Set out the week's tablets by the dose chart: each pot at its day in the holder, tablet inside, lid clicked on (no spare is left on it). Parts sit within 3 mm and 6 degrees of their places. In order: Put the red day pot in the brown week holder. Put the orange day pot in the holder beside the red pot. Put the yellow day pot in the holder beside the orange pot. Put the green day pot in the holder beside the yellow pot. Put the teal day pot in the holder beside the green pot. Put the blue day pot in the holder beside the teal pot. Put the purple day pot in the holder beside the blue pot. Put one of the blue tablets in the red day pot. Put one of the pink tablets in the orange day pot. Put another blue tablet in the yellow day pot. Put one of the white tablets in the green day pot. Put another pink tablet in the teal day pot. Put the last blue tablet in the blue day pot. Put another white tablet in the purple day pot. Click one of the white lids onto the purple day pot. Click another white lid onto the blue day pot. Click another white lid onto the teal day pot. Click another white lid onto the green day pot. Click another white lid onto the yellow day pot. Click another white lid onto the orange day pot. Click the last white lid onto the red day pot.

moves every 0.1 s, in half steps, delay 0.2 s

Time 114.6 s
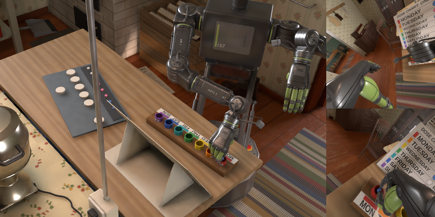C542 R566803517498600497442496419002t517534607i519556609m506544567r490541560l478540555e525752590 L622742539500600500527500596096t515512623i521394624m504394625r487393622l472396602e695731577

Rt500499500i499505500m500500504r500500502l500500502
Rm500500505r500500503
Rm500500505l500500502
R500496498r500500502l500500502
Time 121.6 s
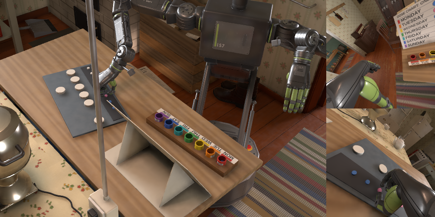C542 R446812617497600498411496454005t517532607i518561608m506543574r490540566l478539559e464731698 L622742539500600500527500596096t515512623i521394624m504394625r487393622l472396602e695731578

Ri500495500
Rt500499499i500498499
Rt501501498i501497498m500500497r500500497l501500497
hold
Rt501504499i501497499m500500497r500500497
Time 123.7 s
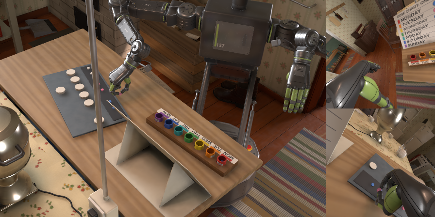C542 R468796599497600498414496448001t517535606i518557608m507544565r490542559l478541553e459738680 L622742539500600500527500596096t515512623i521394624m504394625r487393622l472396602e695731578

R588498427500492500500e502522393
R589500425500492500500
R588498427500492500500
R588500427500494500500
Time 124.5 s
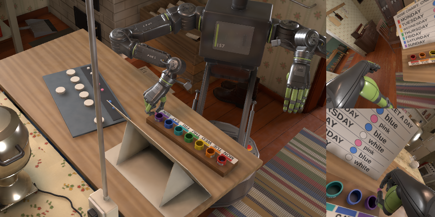C542 R506795568497600498421496439001t517535606i518557608m507544565r490542559l478541553e468749629 L622742539500600500527500596096t515512623i521394624m504394625r487393622l472396602e695731578

R589500425500492500500
R587498425498492500500
R588498427498492500500
R588498427500494500500
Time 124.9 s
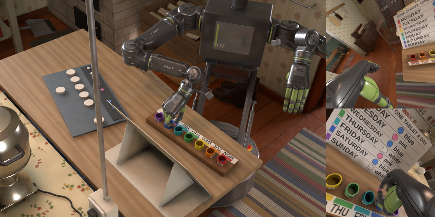C542 R526795552497600498424496435001t517535606i518557608m507544565r490542559l478541553e483750610 L622742539500600500527500596096t515512623i521394624m504394625r487393622l472396602e695731578

R588498427500494500500e578492443
R586500429498492500500e578490452
R576500437498494500500e571492462
R563500448500496500500
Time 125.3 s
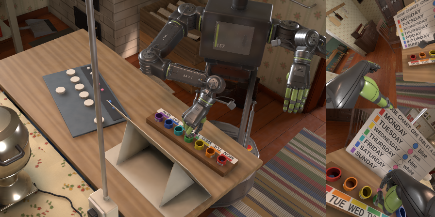C542 R545794537497600498428496431001t517535606i518557608m507544565r490542559l478541553e502750597 L622742539500600500527500596096t515512623i521394624m504394625r487393622l472396602e695731578

R545500462
R529500474
R514502485
hold
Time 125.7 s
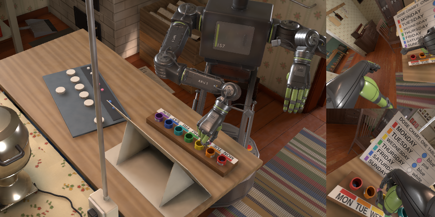C542 R555794528497600498429497430001t517535606i518557608m507544565r490542559l478541553e514749592 L622742539500600500527500596096t515512623i521394624m504394625r487393622l472396602e695731577

R501502496
hold
hold
hold
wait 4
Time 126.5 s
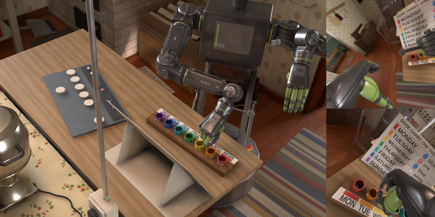C542 R556794528497600498429496430001t517535606i518557608m507544565r490542559l478541553e514749592 L622742539500600500527500596096t515512623i521394624m504394625r487393622l472396602e695731577

hold
R500504498
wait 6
R503518497
R503536495
R501538494
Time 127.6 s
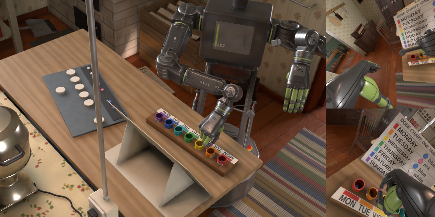C542 R556795528497600498429496430001t517535606i518557608m507544565r490542559l478541553e514750592 L622742539500600500527500596096t515512623i521394624m504394625r487393622l472396602e695731577

R501530496
R502520499
R502512499
hold
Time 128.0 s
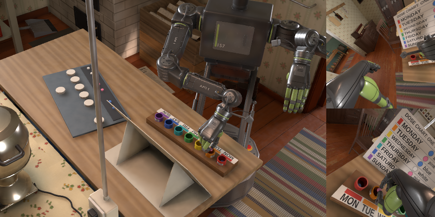C542 R556802527497600498429496430001t517535606i518557608m507544565r490542559l478541553e515753592 L622742539500600500527500596096t515512623i521394624m504394625r487393622l472396602e695731577

hold
hold
Rt500501499i500498499
Rt499500500i500499500
Rt500498500i500502500
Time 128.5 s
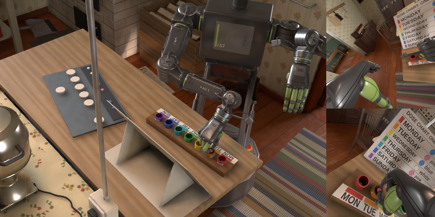C542 R556802527497600498429496430001t517535606i518557608m507544565r490542559l478541553e515753592 L622742539500600500527500596096t515512623i521394624m504394625r487393622l472396602e695731577

Rt500496500i499505500
R501502496t500497500i499506500m500500501r500500501l500500501
Rm500499505r500500503l500500502
Ri500501500m500500506r500500504l501498505
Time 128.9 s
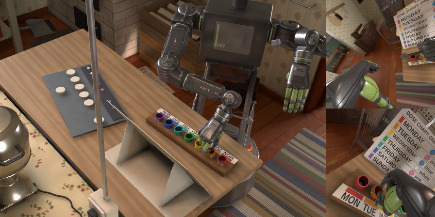C542 R556802527497600498429496430007t517532606i518561608m507545566r490542559l478541553e515753592 L622742539500600500527500596096t515512623i521394624m504394625r487393622l472396602e695731577

Rm500500506
R503496497
R502488499r500500502l500500502
R500478500t501500500m500500502l500500502
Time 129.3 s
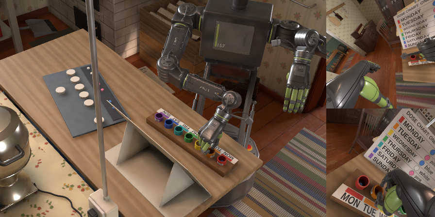C542 R556802527497600498429496430007t517531606i518562608m507544573r490541563l479539558e515753592 L622742539500600500527500596096t515512623i521394624m504394625r487393622l472396602e695731577

R496468501r500500502e484478500
R481468510500502500500r500499501e470480505
R460478527500504500500r500499501e447486515
R441490545500506500500
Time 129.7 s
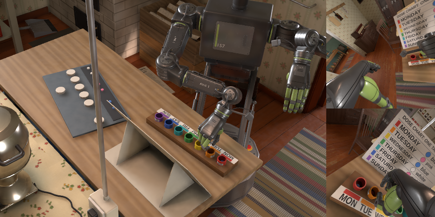C542 R554796529497600497429496430007t518531606i518562608m507544574r490541565l479539560e512750592 L622742539500600500527500596096t515512623i521394624m504394625r487393622l472396602e695731577

R428496556500508500500
R421500559502508500500r500500501
R421502560502506500500
R420502562502508500500e417496559
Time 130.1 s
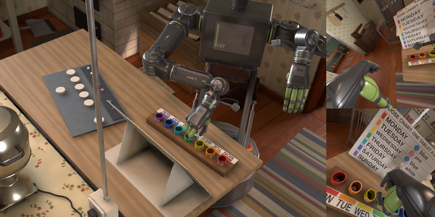C542 R539794540497600497425496434007t518531606i518562608m507544574r490540566l479539560e496750600 L621742539500600500527500596096t515512623i521394624m504394625r487393622l472396602e695731577

R419502560502508500500
R419502560502508500500
R419502560500508500500
R417500558500508500500
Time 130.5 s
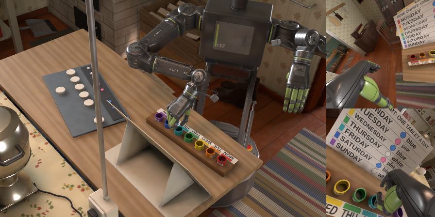C542 R521794554497600497422496438007t518531606i518562608m507544574r490540566l479539560e480750613 L622742539500600500527500596096t515512623i521394624m504394625r487393622l472396602e695731578

R416500555502508500500e436484589
R418502556502508500500
R416502553502508500500
R415502553502506500500
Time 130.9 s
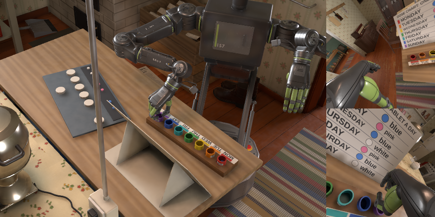C542 R502794568497600497418496443007t518531606i518562608m507544574r490540566l479539560e467748632 L622742539500600500527500596096t515512623i521394624m504394625r487393622l472396602e695731578

R415500553500506500500
R415500553500508500500
R415500551502508500500
R413500550502508500500
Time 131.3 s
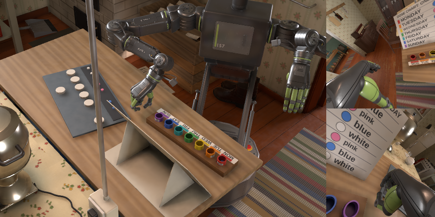C542 R483794580497600497415496448007t518531606i518562608m507544574r490540566l479539560e459745653 L622742539500600500527500596096t515512623i521394624m504394625r487393622l472396602e695731578

R413500550500508500500
R420506548500508500500
R430512540500506502500
R450522527500504502500
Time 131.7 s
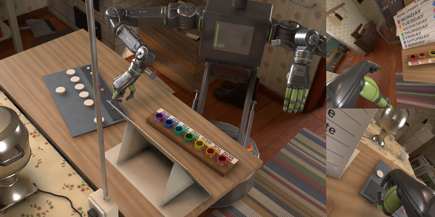C542 R464795591497600498412496453007t518531606i518562608m507544574r490540566l479539560e458740673 L622742539500600500527500596096t515512623i521394624m504394625r487393622l472396602e695731578

R471534515
R486534507500502500500
R496526501
R500516498
